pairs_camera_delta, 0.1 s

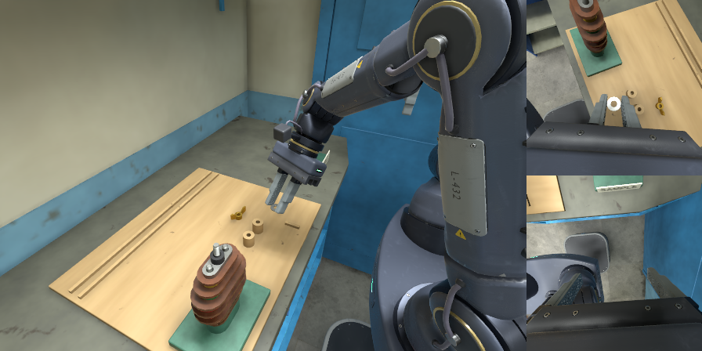R 389 -195 742, -2 83 56, 42 -50 76, 110. L 27 59 581, -41 88 23, -61 -45 65, 23. Base. Camera 534, 2 -83 -56

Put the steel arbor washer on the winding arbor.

R: position x=+0 y=+0 z=+0 rotation rx=+0.1 ry=+0.0 rz=+0.0 | L: position x=-18 y=-10 z=-44 rotation rx=+0.0 ry=-4.1 rz=-2.8 grip=-10 | base forward=+0 left=+0 turn_left=+0.0
